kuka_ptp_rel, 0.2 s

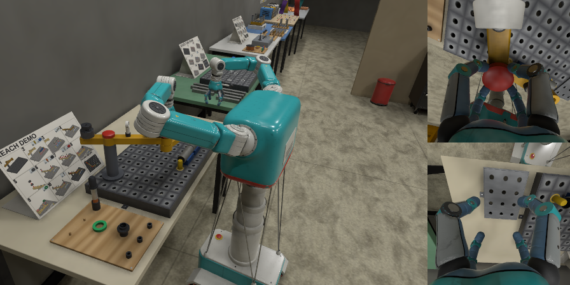R joints 84 83 -65 119 105 -92 -1, 395 -315 179, 0 1 -100, 54 84 1, 80, tips 0 -47 123, 47 0 123, 0 47 123, -47 0 123. L joints 105 72 -77 121 -66 90 60, 373 224 224, 0 1 -100, 98 -19 0, 45, tips 0 28 123, 30 0 123, 0 -31 123, -29 0 123. Torso joints 380. Base. Camera -277 1207 868, 34 -79 -50, -90 -43 7

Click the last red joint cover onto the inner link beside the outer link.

R: PTP_REL {A1 -0.01, A2 -0.03, A3 -0.01, A4 -0.05, A5 -0.01, A6 -0.01, A7 -0.02}
R: GRIP(80.3)
L: PTP_REL {A1 -0.56, A2 -0.18, A3 -0.25, A4 0.16, A5 -0.65, A6 -0.49, A7 0.08}
L: GRIP(30.8)
